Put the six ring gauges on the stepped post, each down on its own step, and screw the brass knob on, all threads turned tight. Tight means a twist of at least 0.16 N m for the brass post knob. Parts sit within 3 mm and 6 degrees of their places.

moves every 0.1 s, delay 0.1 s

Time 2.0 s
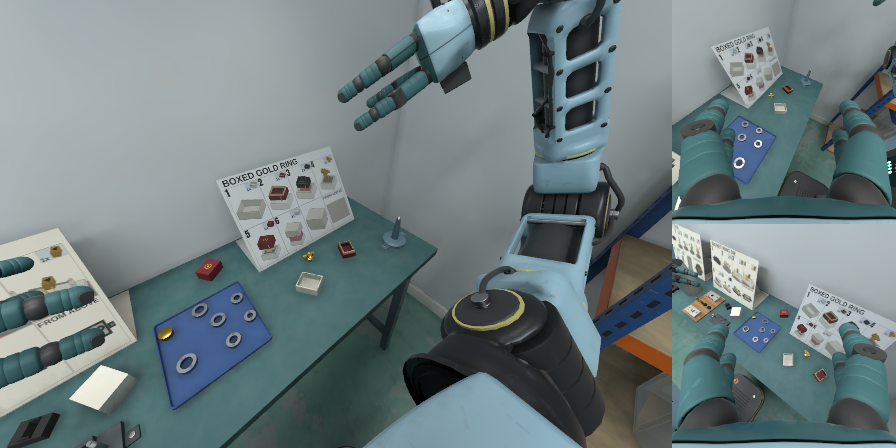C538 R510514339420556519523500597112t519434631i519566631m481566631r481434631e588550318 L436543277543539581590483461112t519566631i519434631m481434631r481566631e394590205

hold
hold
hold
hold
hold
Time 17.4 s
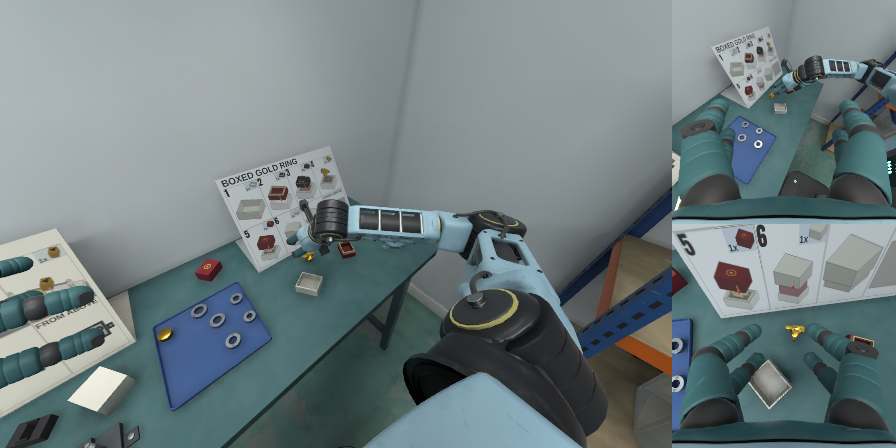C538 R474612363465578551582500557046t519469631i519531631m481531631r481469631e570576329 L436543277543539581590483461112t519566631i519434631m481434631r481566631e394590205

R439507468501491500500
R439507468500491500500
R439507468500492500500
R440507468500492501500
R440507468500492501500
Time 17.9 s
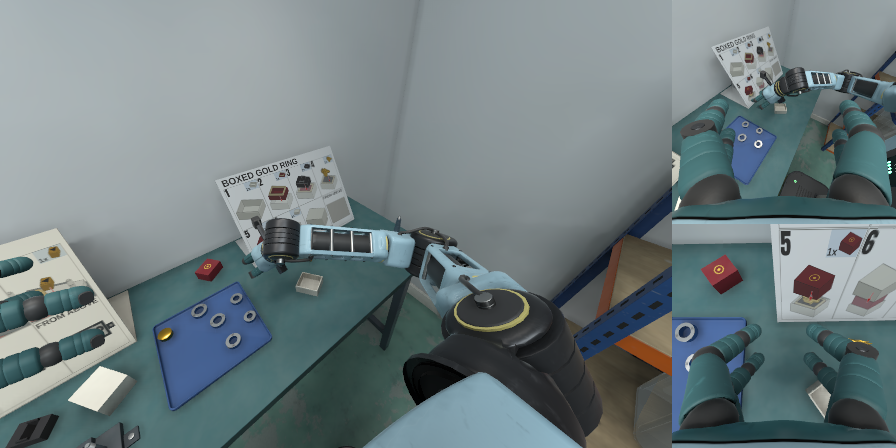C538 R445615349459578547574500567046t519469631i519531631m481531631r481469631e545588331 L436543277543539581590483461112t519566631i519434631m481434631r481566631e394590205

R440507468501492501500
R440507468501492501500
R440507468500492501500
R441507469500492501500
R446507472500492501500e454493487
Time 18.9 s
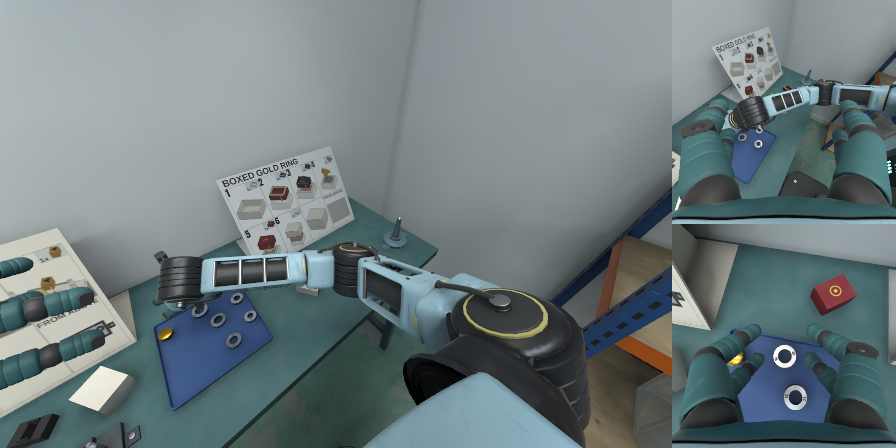C538 R408620331451578540562499578046t519469631i519531631m481531631r481469631e510587322 L436543277543539581590483461112t519566631i519434631m481434631r481566631e395590205

hold
hold
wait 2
R502499500
R503500501
hold
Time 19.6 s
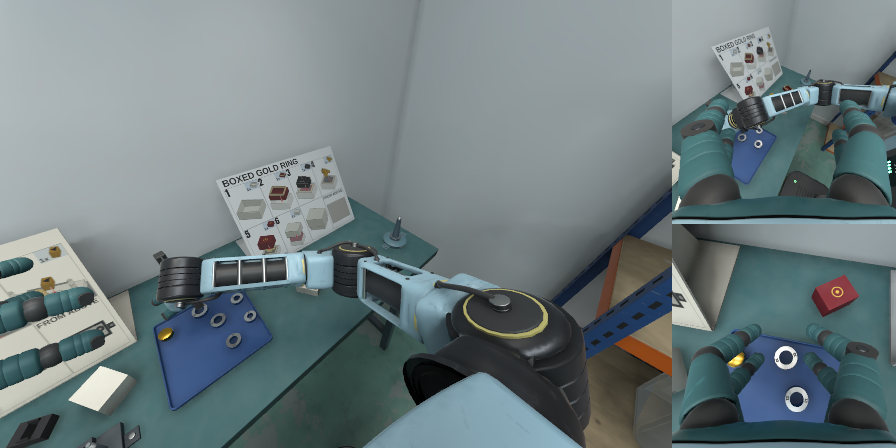C538 R408620331451578539562500578046t519469631i519531631m481531631r481469631e510588323 L436543277543539581590483460112t519566631i519434631m481434631r481566631e395590205

hold
hold
R501512501
R500525502e502500501
R500533502e502501501
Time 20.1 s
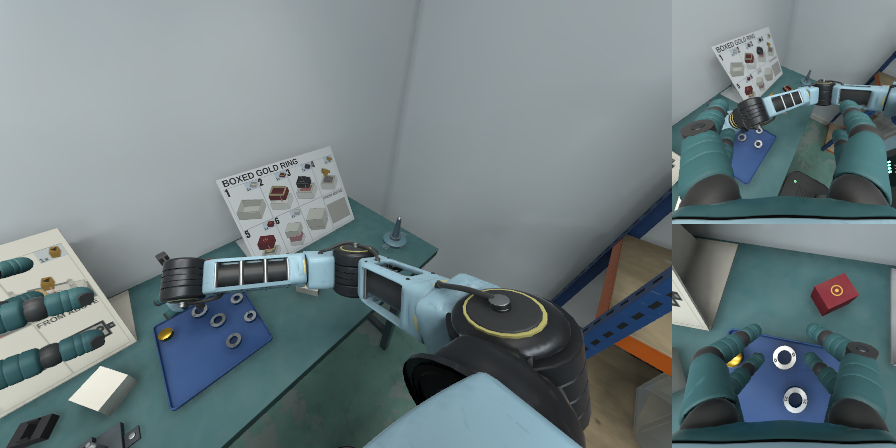C538 R408624332451578539562500578046t519469631i519531631m481531631r481469631e511588323 L436543277543539581590483460112t519566631i519434631m481434631r481566631e395590205

R501531501
R502522500
R502512500t500506500i500494500m500494500r500506500
R501505500t500512500i500488500m500488500r500512500
R501503500t500512500i500488500m500488500r500512500
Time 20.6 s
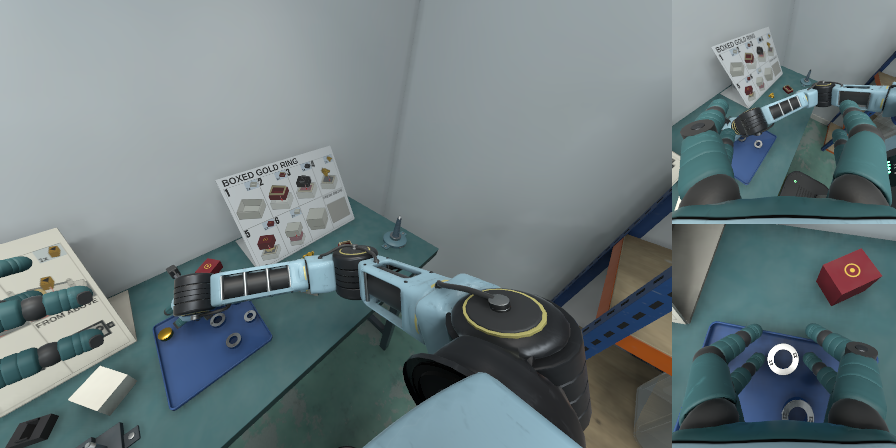C538 R408633332451578540562500578031t519477631i519524631m481525631r481474631e511589322 L436542277543539581590483460112t519566631i519434631m481434631r481566631e394589205

Rt500502499i500496499m500496499r500504499
R501500499t500501499i500495498m500493498r500507498
R501489500t500500499m500492497r500508497
R503476500r500508498
R512464505500502501500
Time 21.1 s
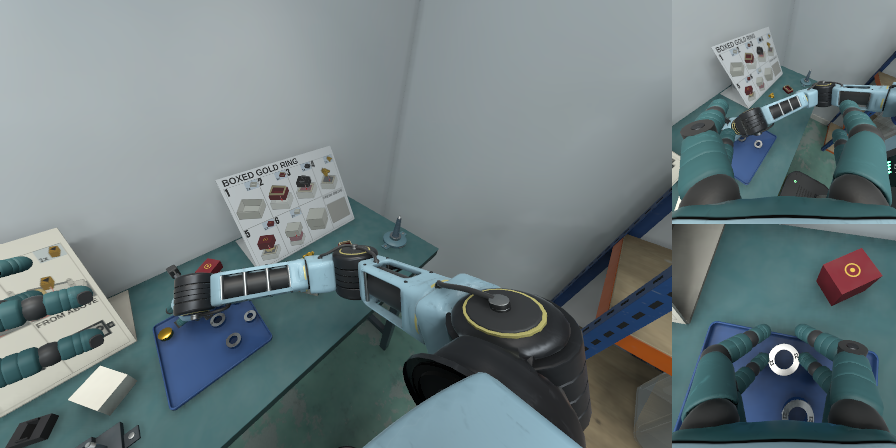C538 R409628332451578539562500578022t519480630i519518629m481525631r481475631e511588323 L436542277543539581590482460112t519566631i519434631m481434631r481566631e395590205

R524462510500504500500
R540469518500508500500
R551479525500510500500
R558487529500512500500
R560490530500512500500
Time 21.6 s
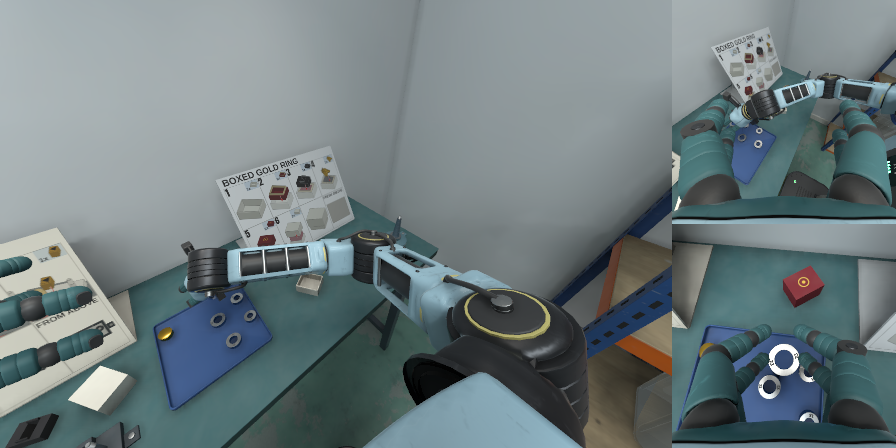C538 R424618340454577544570501571022t519480630i519518629m481524631r481475631e524585330 L436542277543539581590482460112t519566631i519434631m481434631r481566631e395590205

R561490529500512499500
R561491529500512499500
R561490529500513499500
R561491529500513499500
R562491529500513499500
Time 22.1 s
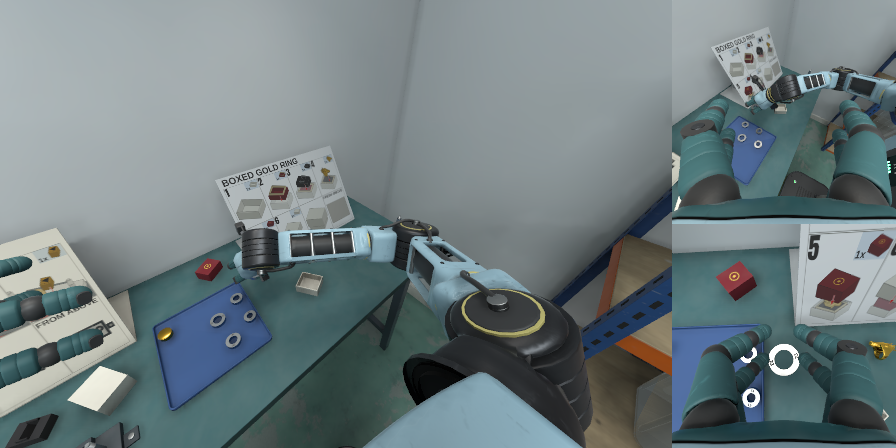C538 R452614353464577552582501557022t519480630i519518629m481524631r481475631e545581334 L436542277543539581590483460112t519566631i519434631m481434631r481566631e394590205

R562490529500512499500
R561490529500512499500
R561490529500513499500
R561491529500513499500
R561490529500513500500
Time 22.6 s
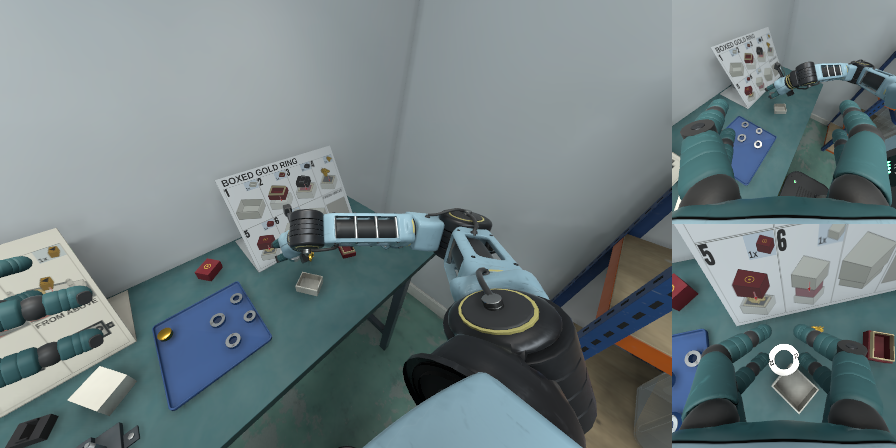C538 R475611364473577557590500543022t519480630i519518629m481524631r481475631e567572331 L436542277543539581590483460112t519566631i519434631m481434631r481566631e394590205

R561490529500512500500
R560490529500512499500
R560490529500512499500
R560490528500512499500
R560489528500513500500
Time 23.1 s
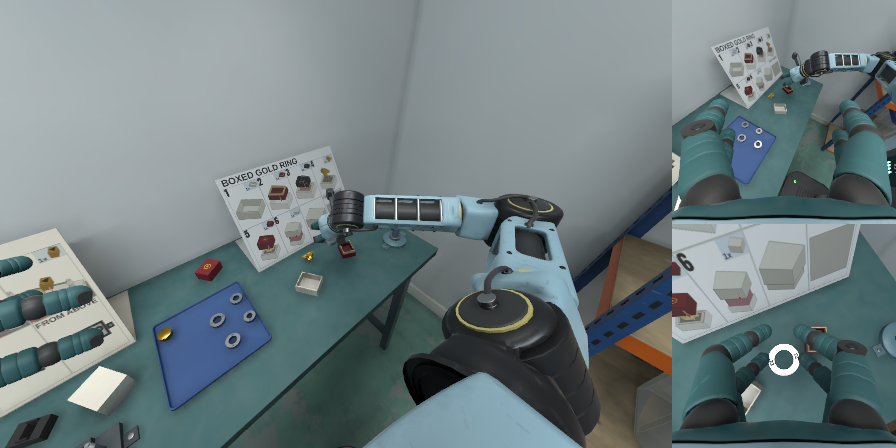C538 R501607377483577561596500527022t519480630i519518629m481524631r481475631e584559323 L436542277543539581590483460112t519566631i519434631m481434631r481566631e394590205

R560489528500513500500
R560489528500512499500
R560490528500512499500
R560491528500512499500
R560492528500512500500
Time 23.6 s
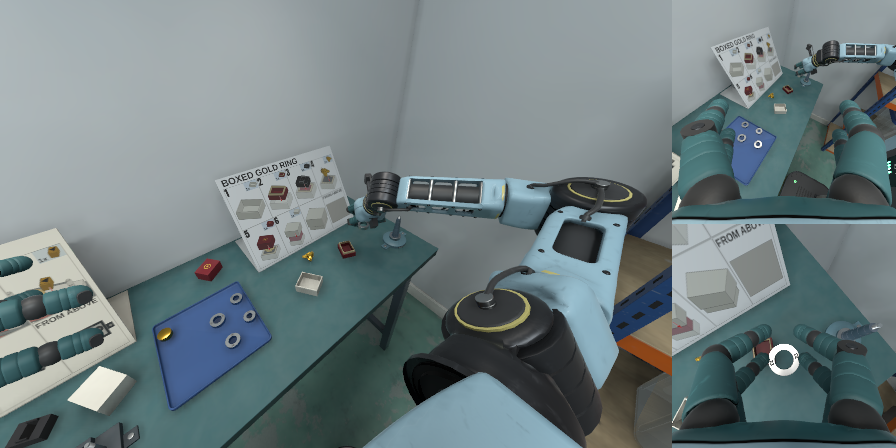C538 R529603391495578563600500507022t519480630i519518629m481524631r481475631e593547313 L436542277543539581590483460112t519566631i519434631m481434631r481566631e394590205

R559494528501512500500
R559497528501512500500
R553499525501511499500
R544500520500509499500
R529500513500506500500
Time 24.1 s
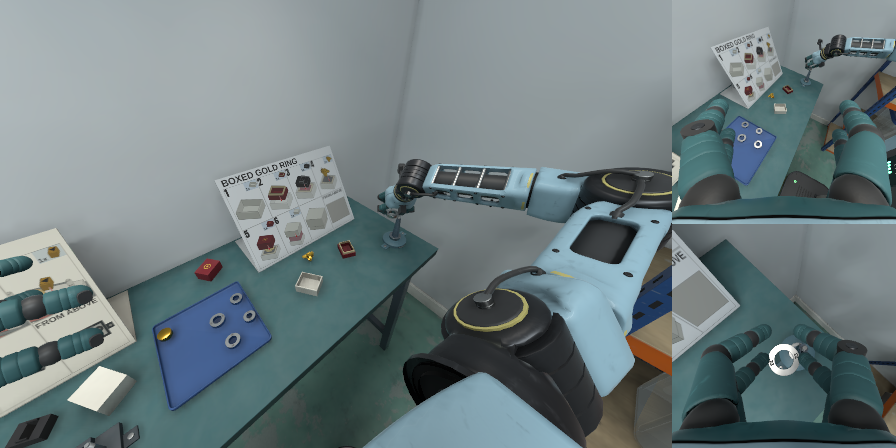C538 R551602401504578563600500493022t519480630i519518629m481524631r481475631e596542308 L436542277543539581590483460112t519566631i519434631m481434631r481566631e394590205

R516500506
R506500501501502500500
hold
hold
hold
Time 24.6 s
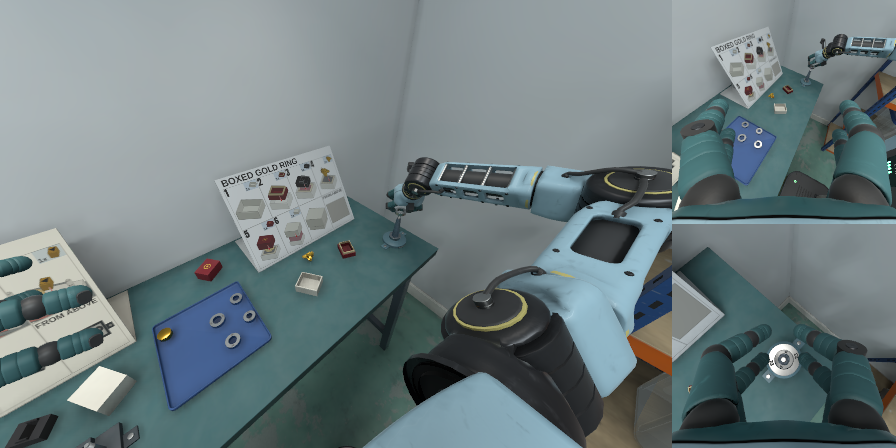C538 R555603403507577563599500489022t519480630i519518629m481524631r481475631e596542308 L436542277543539581590483461112t519566631i519434631m481434631r481566631e394590205

hold
hold
R499498498
R498498497
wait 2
R500498498
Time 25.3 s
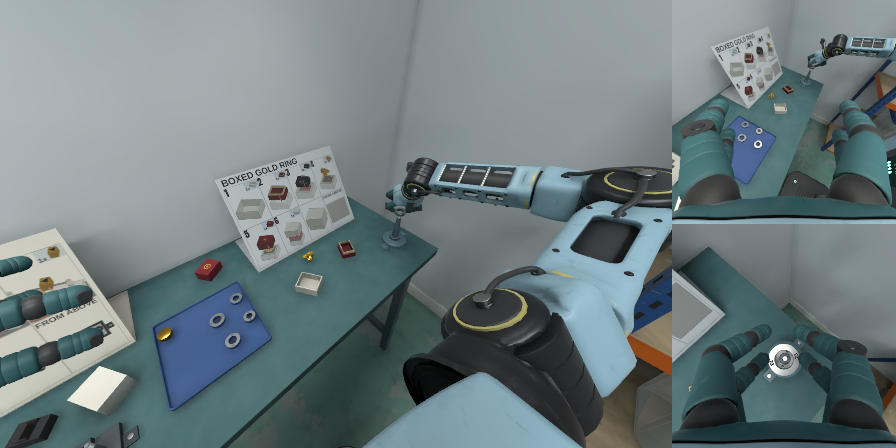C538 R554602402507577563599500489022t519480630i519518629m481524631r481475631e596542308 L436542277543539581590483461112t519566631i519434631m481434631r481566631e394590205

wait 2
R501511499
R501524499
R501539499
R501546499
R500543499
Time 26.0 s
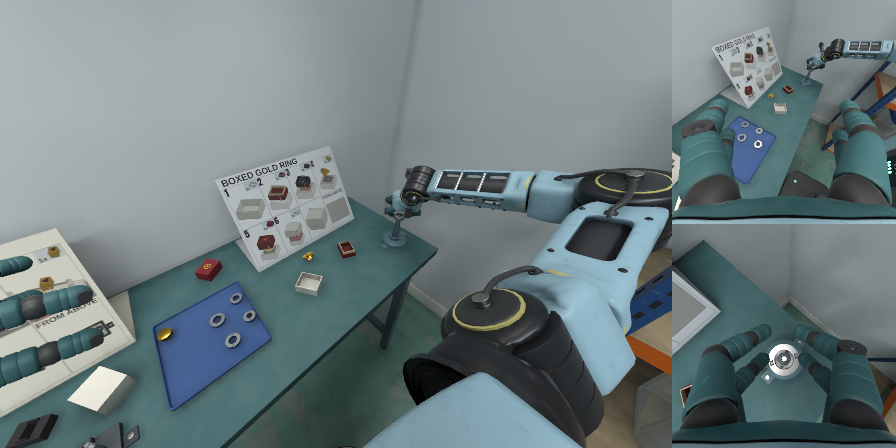C538 R555613403507577563599500489022t519480630i519518629m481524631r481475631e595544310 L436542277543539581590483461112t519566631i519434631m481434631r481566631e394590205

R500537498
R499527497
R500520497
R500511498t500498500i500503501m500496499r500504499
R500506499t500494501i500508502m500501500r500499500
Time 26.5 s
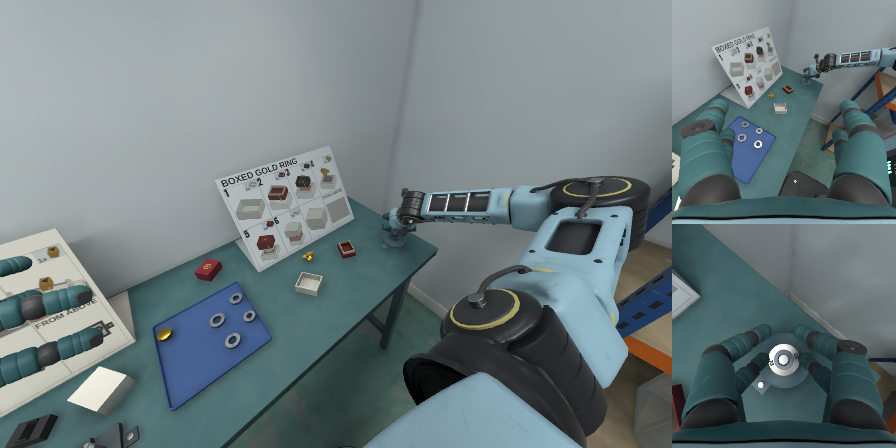C538 R555625402507577563599500489022t519480630i519518629m481525631r481475631e593548313 L436542277543539581590483461112t519566631i519434631m481434631r481566631e394590205

Rt500491501i500512502m500505500r500495500
Rt500492501m500505500r500495500
Rm500505500
Rm500502500
hold
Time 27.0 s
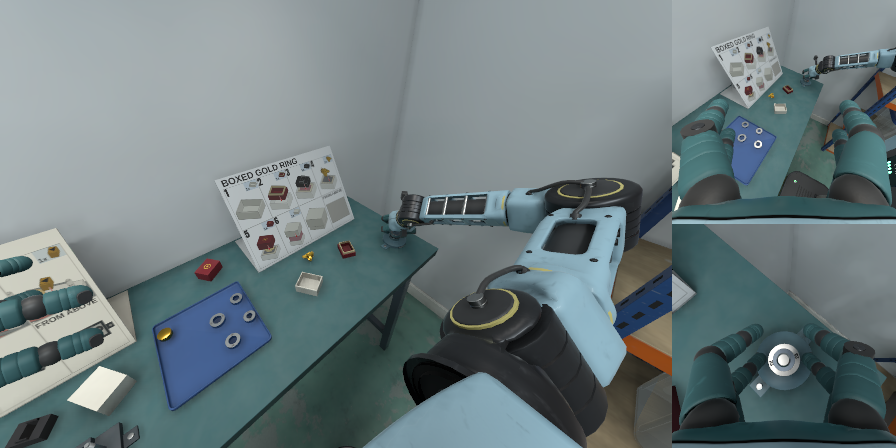C538 R555626403507577563599500489043t519470631i519529631m481530631r481470631e593548314 L436542277543539581590483461112t519566631i519434631m481434631r481566631e394590205

hold
R500485498
R500469498
R500450498e508489488
R498440498e508488487
R486442496499498500500
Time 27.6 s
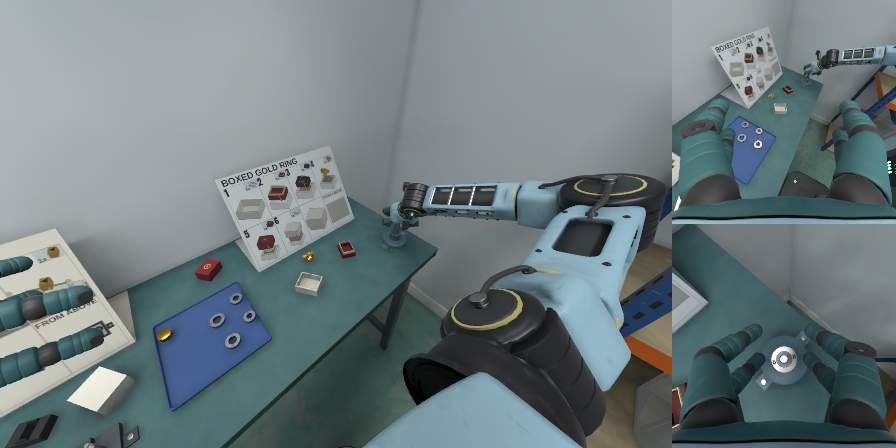C538 R554611402507577563599500489044t519470631i519529631m481530631r481470631e595545310 L436543277543539581590483460112t519566631i519434631m481434631r481566631e394590205

R472452493499495500500
R453467489500492500500
R441479487500490500500
R435488485500489500500
R433492483500489500500
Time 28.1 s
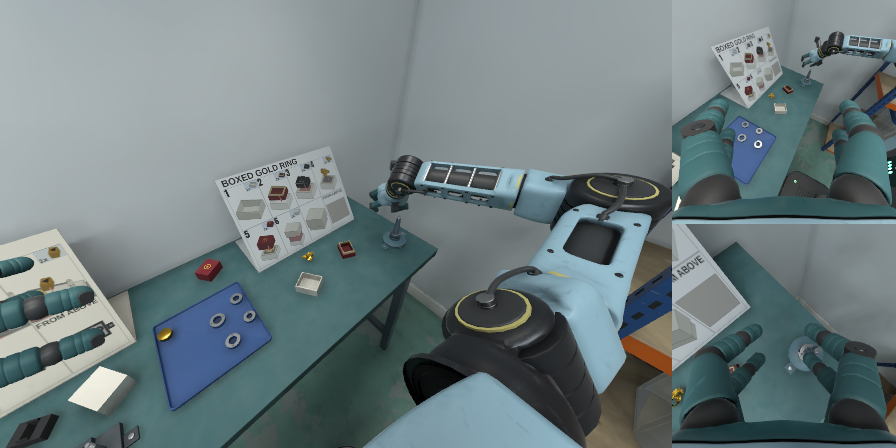C538 R533599398499578563600500502044t519470631i519529631m481530631r481470631e593548314 L436543277543539581590483461112t519566631i519434631m481434631r481566631e394590205

R433495481500489500500
R433498478500488500500
R435501476500487500500
R436504473500487500500
R437508470500487500500
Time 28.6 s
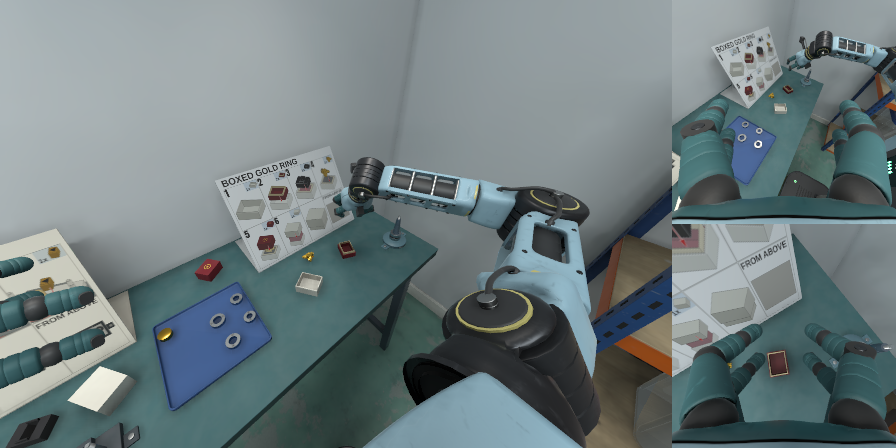C538 R505599389488578561598499519044t519470631i519529631m481530631r481470631e583559324 L436543277543539581590483461112t519566631i519434631m481434631r481566631e394590205

R438511468500487501500
R440514466500486501500
R442516465500486501500e468523513
R443517464500486500500e464522512
R442517464500486500500
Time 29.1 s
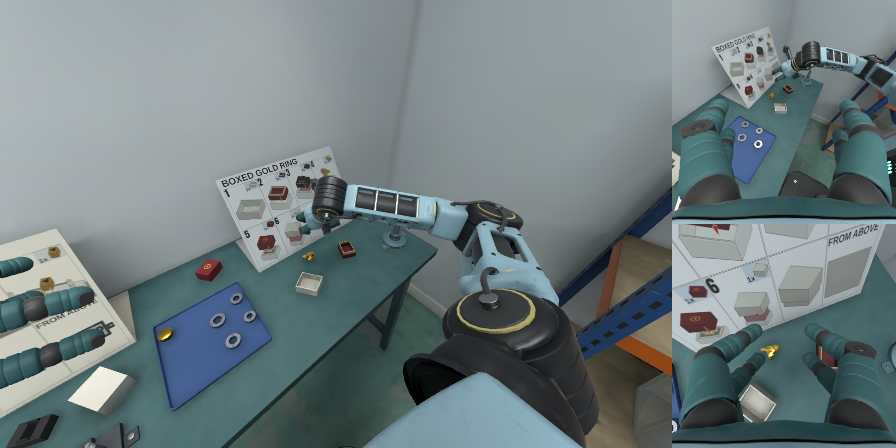C538 R479606375476578558592500538044t519470631i519529631m481530631r481470631e569571331 L436543277543539581590483461112t519566631i519434631m481434631r481566631e394590205

R443517463500486500500
R443517463500486501500
R445516461500486501500
R446515459500486501500
R448514456500486501500
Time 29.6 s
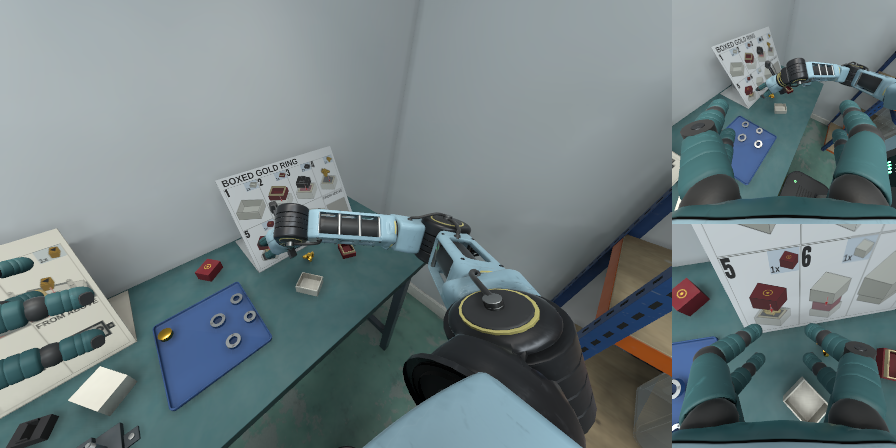C538 R457613361466578552584499555044t519470631i519529631m481530631r481470631e551580333 L436543277543539581590483461112t519566631i519434631m481434631r481566631e394590205

R449513454500487500500
R452512451500487500500
R454510449500487500500
R456508447500487501500
R458507446499487501500
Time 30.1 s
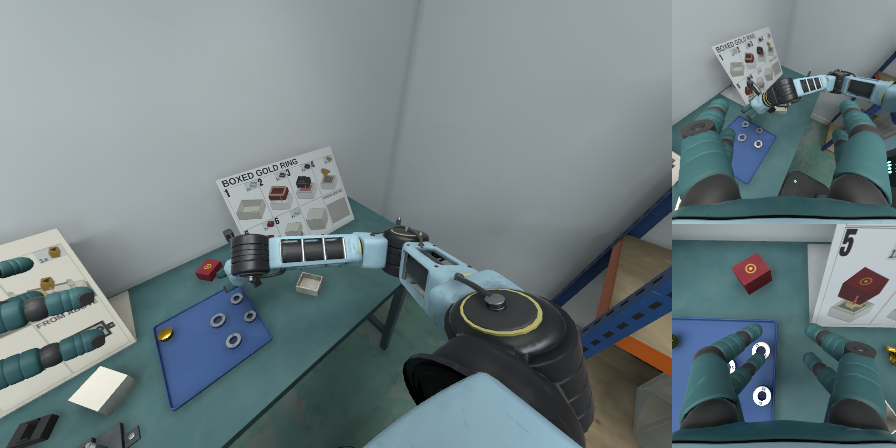C538 R434618339456578544571499571044t519470631i519529631m481530631r481470631e533586331 L436543277543539581590483461112t519566631i519434631m481434631r481566631e394590205

R463507450499488501500
R469505458499490500500
R480503472
R490501485500497501500
hold
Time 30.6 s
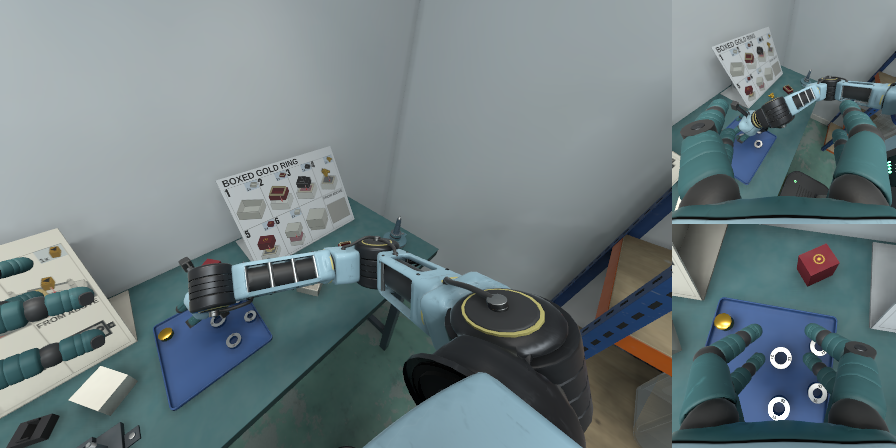C538 R423620325452579539563500578044t519470631i519529631m481530631r481470631e522588327 L436543277543539581590483461112t519566631i519434631m481434631r481566631e395590205

hold
hold
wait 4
R502500500
hold
R502500500
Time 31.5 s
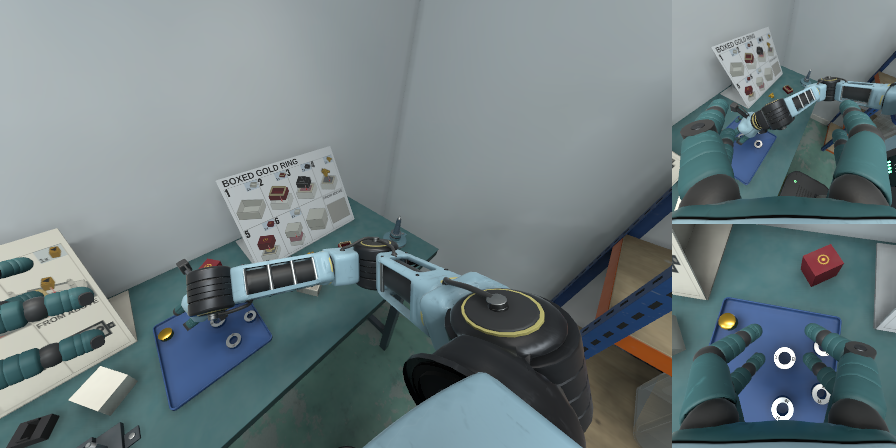C538 R423620325451578539563500578044t519470631i519529631m481530631r481470631e522588327 L436543277543539581590483460112t519566631i519434631m481434631r481566631e395590205

hold
hold
R501513500
R500525500
R500534500
R501532500
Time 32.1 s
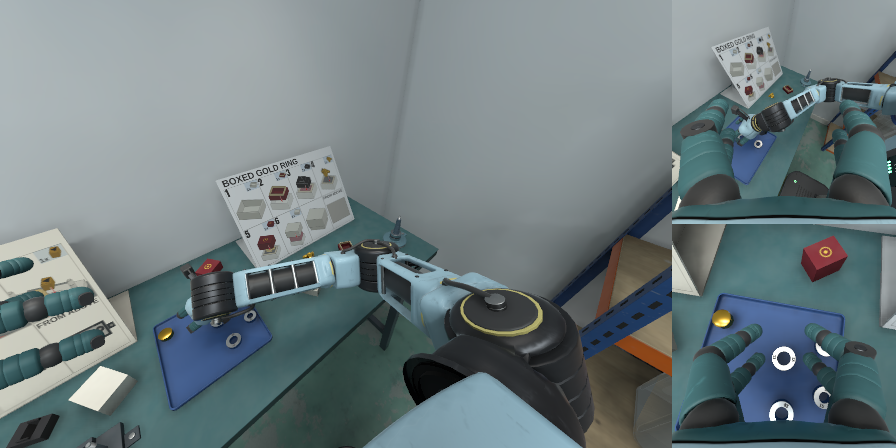C538 R423629325451578539563500578044t519470631i519529631m481530631r481470631e522590326 L436543277543539581590483461112t519566631i519434631m481434631r481566631e395590205

R501522500
R501513499t500506500i500494500m500494500r500506500
R501505499t500512500i500488500m500488500r500512500
R501503499t500512500r500512500
Rt500503499i500496499m500496499r500504499
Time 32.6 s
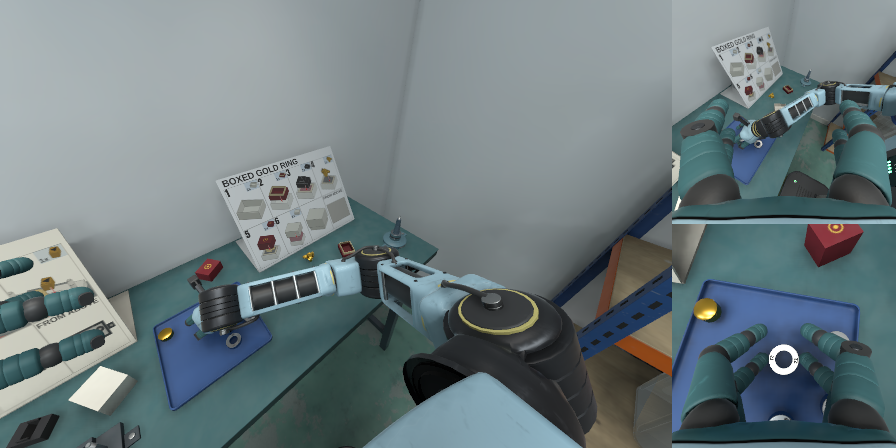C538 R423633325451578539563500578023t519481631i519520631m481524631r481476632e523593325 L436543277543539581590483460112t519566631i519434631m481434631r481566631e394590205

R501500500t500501499i500495498m500493498r500507498
R501489500t500500499i500496498
R503476501t500501499r500508498
R512464506500502500500m500493498
R524462513500505500500
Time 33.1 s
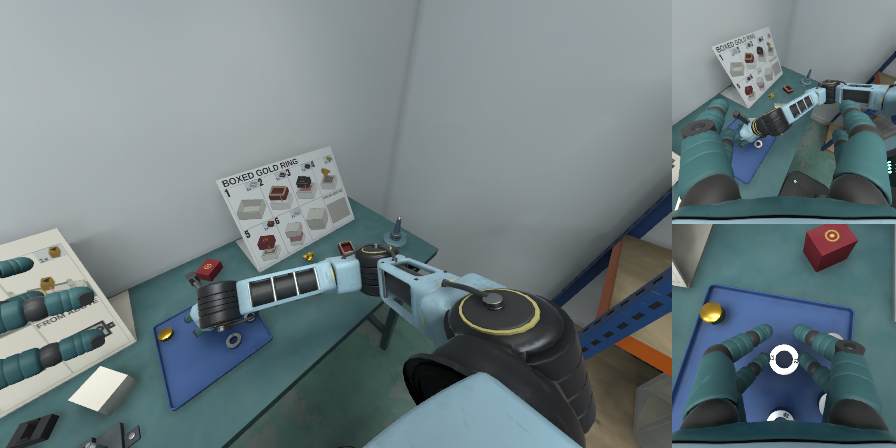C538 R424627326451578539563500578019t519481630i519516629m481524631r481476631e524590327 L436543277543539581590482460112t519566631i519434631m481434631r481566631e395590205

R538469521500508500500r500507498
R549478529500511499500
R556486533500512499500
R559489534500513499500
R559490534500513500500
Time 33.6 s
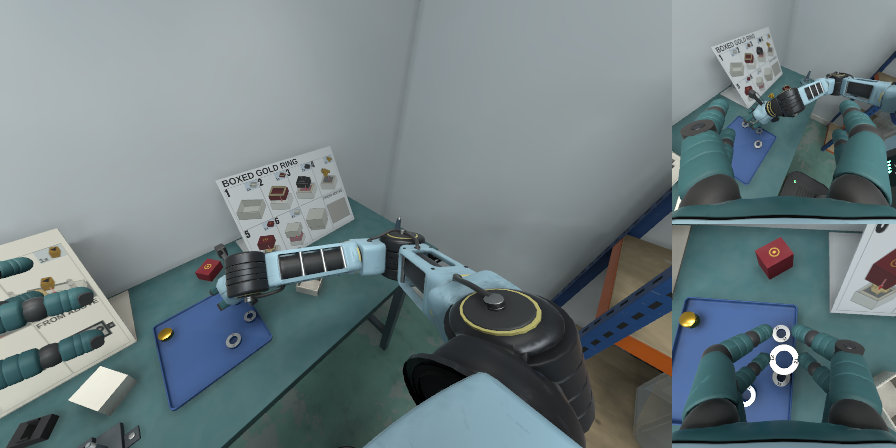C538 R446617339458578546575500567019t519481630i519516629m481524631r481476631e540585332 L436543277543539581590483460112t519566631i519434631m481434631r481566631e394590205

R559490534500513499500
R559490534500513499500
R559489534500514499500
R559489534500514499500
R559489534500513499500
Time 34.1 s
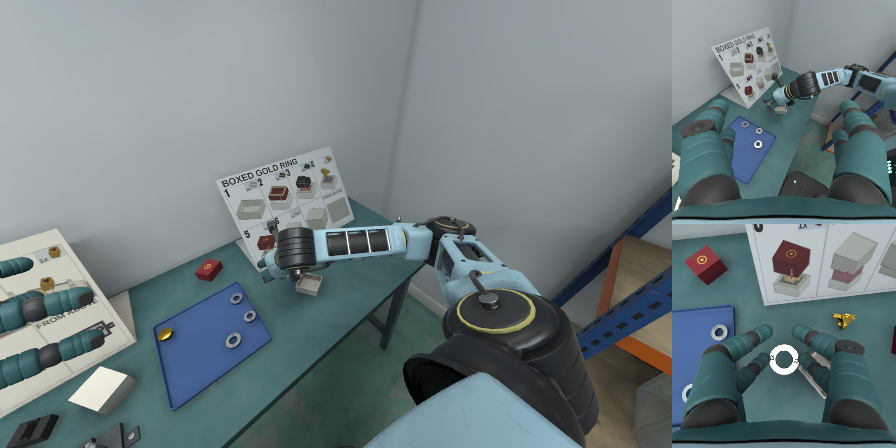C538 R471613353468578553586501551019t519481630i519516629m481524631r481476631e562577332 L436543277543539581590483460112t519566631i519434631m481434631r481566631e394590205

R559490534500513499500
R559490534500513500500
R558489534500513500500
R558489534501513499500
R558489533501513499500
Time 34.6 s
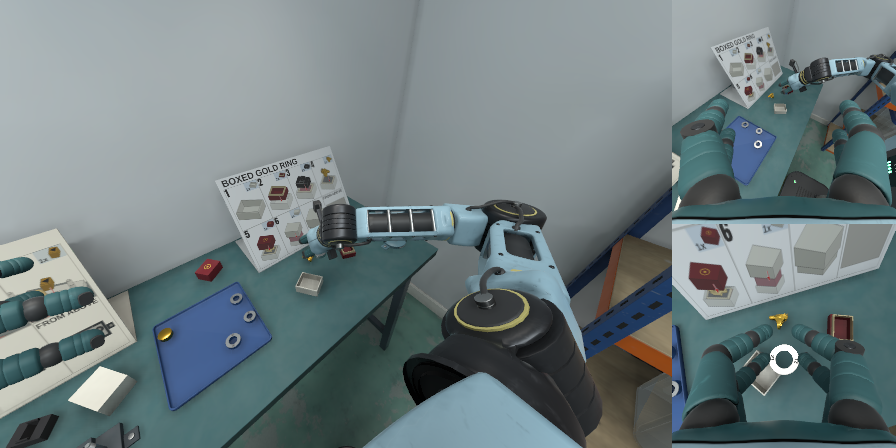C538 R493609367477578558593501536019t519481630i519516629m481524631r481476631e581562325 L436543277543539581590483460112t519566631i519434631m481434631r481566631e394590205

R558489533500513499500
R557489533500513500500
R557489533500513500500
R558489533500513500500
R558489533500513499500
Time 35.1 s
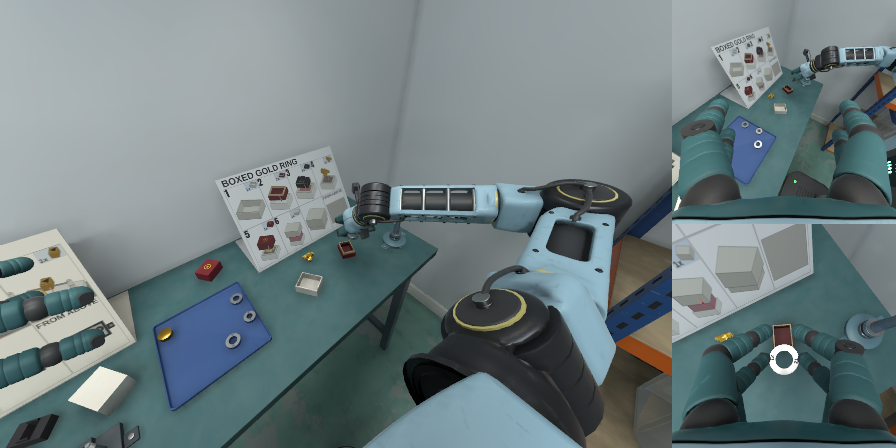C538 R520605383489579561599501516019t519481630i519516629m481524631r481476631e592548315 L436543277543539581590483460112t519566631i519434631m481434631r481566631e394590205

R558489533500513499500
R558491533500513499500
R558493534501513500500e506494490
R557496533501513500500e504497493
R551499529501512500500
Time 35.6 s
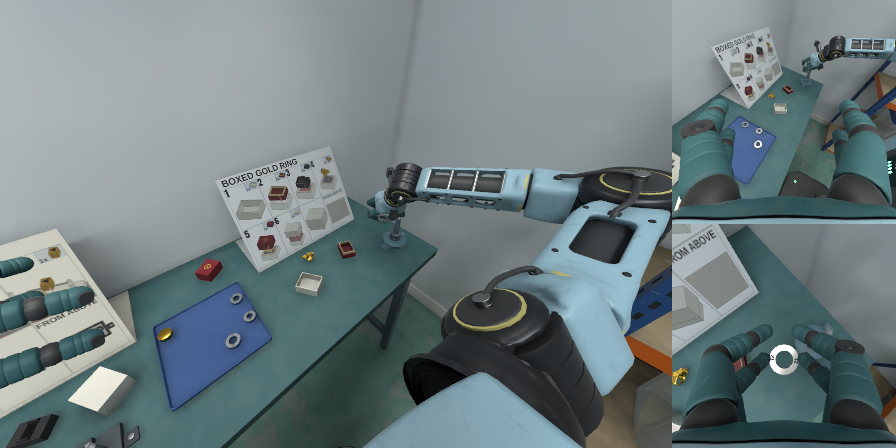C538 R545602397501579562600501497019t519481630i519516629m481524631r481476631e596542309 L436543277543539581590483460112t519566631i519434631m481434631r481566631e394590205

R543501524500510499500
R528501515500507499500
R515500508
hold
hold
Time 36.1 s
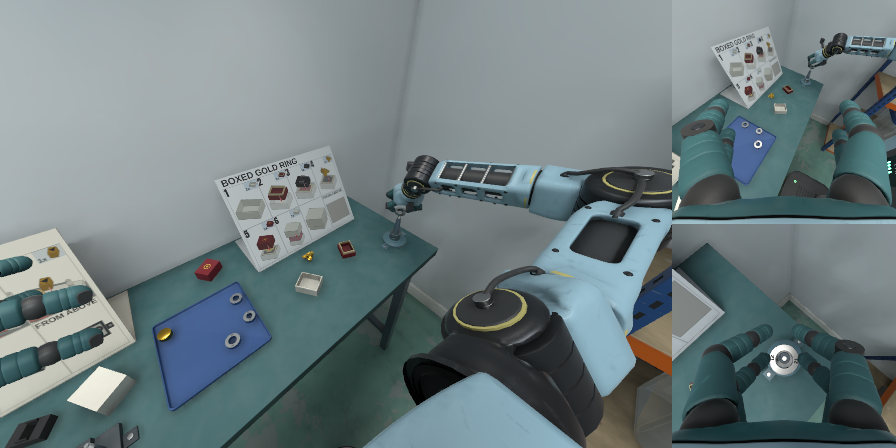C538 R555602403507579561599500490019t519481630i519516629m481524631r481476631e596542308 L436542277543539581590483461112t519566631i519434631m481434631r481566631e394590205

hold
hold
hold
R499499498
R498498497
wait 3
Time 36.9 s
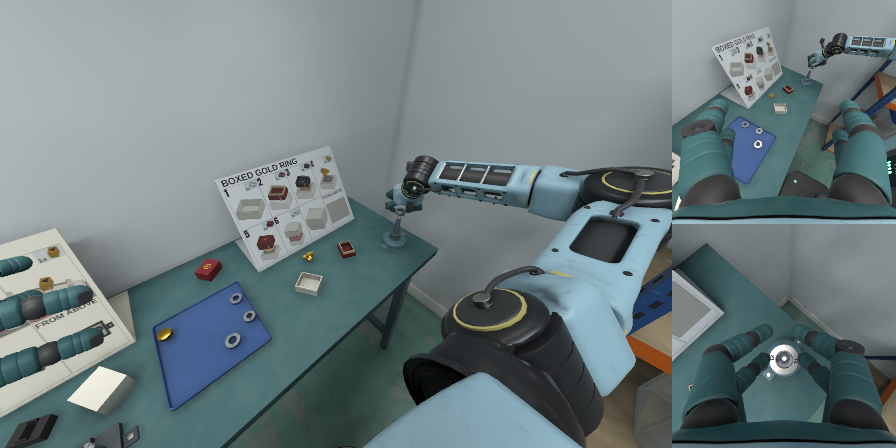C538 R554602402507579562599500490019t519481630i519516629m481524631r481476631e596542309 L436542277543539581590483461112t519566631i519434631m481434631r481566631e394590205

hold
R500510498
R500521498
R500534498
R500539499
R500537498
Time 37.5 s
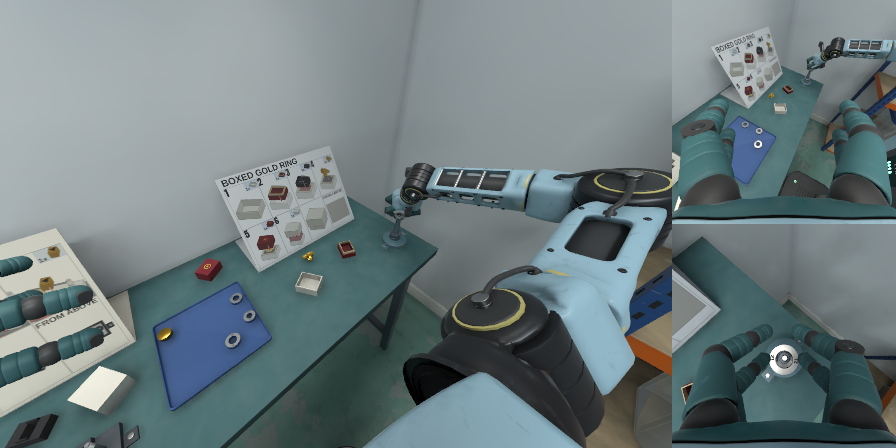C538 R554612403507579562599500490019t519481630i519516629m481524631r481476631e595544311 L436542277543539581590483461112t519566631i519434631m481434631r481566631e394590205

R500530498
R500521498
R500515498
R500510498t500498501i500503501m500496499r500504499
Rt500493501i500509501m500501500r500499500
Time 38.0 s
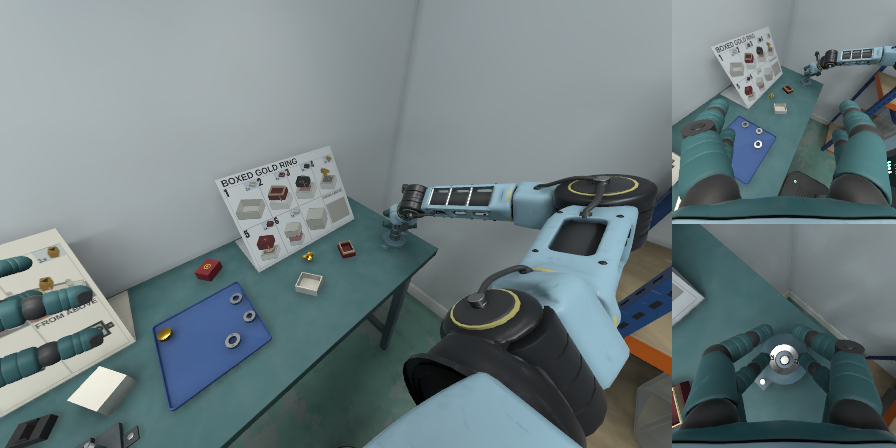C538 R555622403507579562599500490019t519481630i519516629m481524631r481476631e593547313 L436542277543539581590483461112t519566631i519434631m481434631r481566631e394590205

R499502498t500491501i500513501m500505500r500495500
Rt500492501i500511501m500505500r500495500
Rm500504500
hold
hold
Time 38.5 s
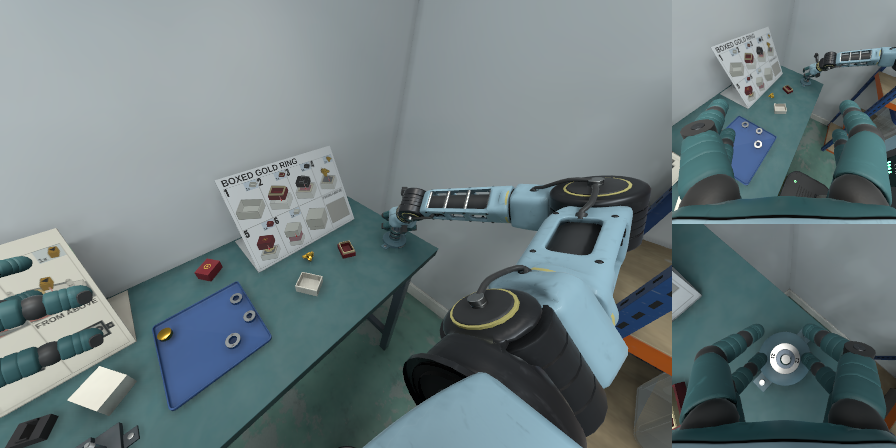C538 R554623402507579562599500490042t519471631i519529631m481529631r481471631e593547313 L436542277543539581590483461112t519566631i519434631m481434631r481566631e394590205

hold
R500485499
R500469499
R500450498
R497442495500499500500
R483453484500496500500
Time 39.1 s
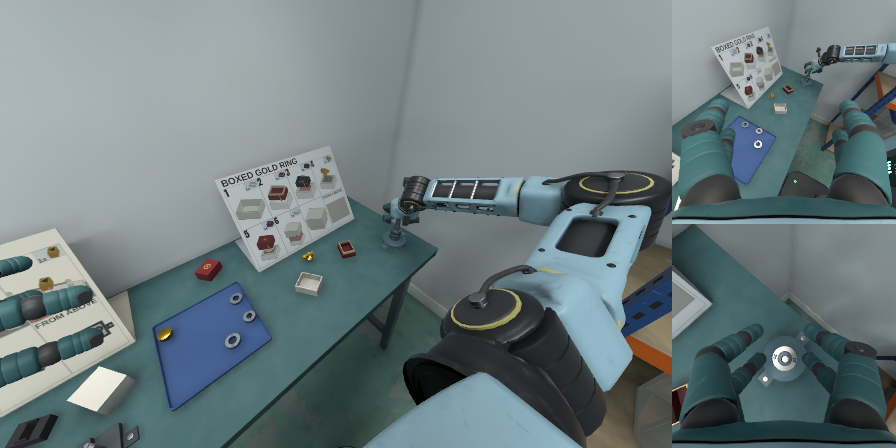C538 R554610402507578562599500490042t519471631i519529631m481529631r481471631e595543310 L436542277543539581590483460112t519566631i519434631m481434631r481566631e394590205

R467473472500492500500
R454492463500489500500e503499496
R448502458500487500500
R445507456500486500500
R445508455499486500500
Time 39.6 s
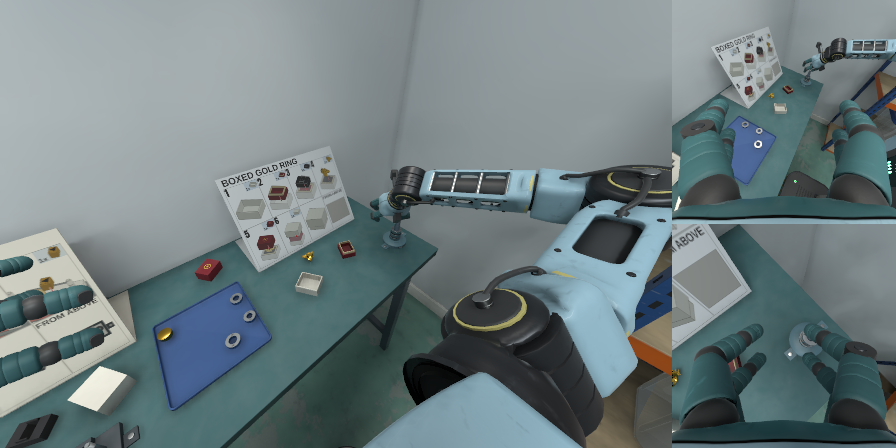C538 R534605387496578562600499507042t519471631i519529631m481529631r481471631e596542308 L436542277543539581590483461112t519566631i519434631m481434631r481566631e394590205

R445509455499486500500
R445509455499486501500
R445509455499486501500
R446508456500486501500
R446508456500486500500
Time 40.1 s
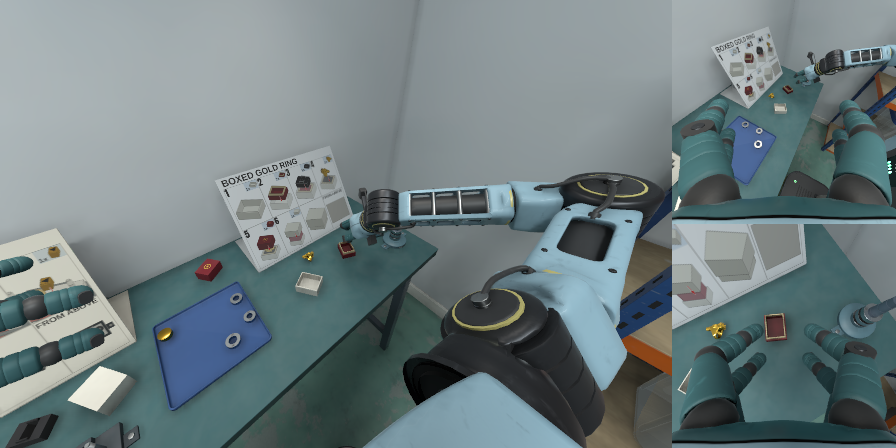C538 R510608368484579560596499527042t519471631i519529631m481529631r481471631e592548315 L436542277543539581590483461112t519566631i519434631m481434631r481566631e394590205

R446509456500486500500
R446508456499486500500
R446508456499486501500
R446508456499486501500e460544522
R446508456500487501500e455544520
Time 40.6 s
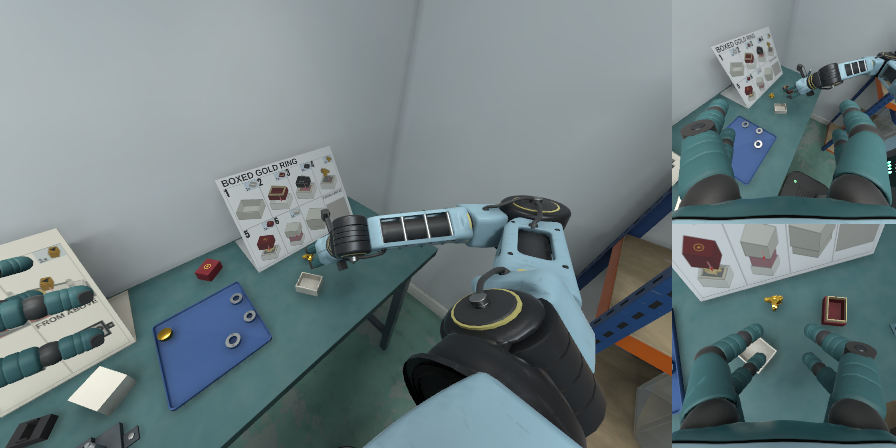C538 R489612352474579555590500544042t519471631i519529631m481529631r481471631e580565325 L436543277543539581590483461112t519566631i519434631m481434631r481566631e394590205

R446508456500487500500e450541518
R446508456500486500500
R446508456500486500500
R446508456500486500500
R446508456500486500500
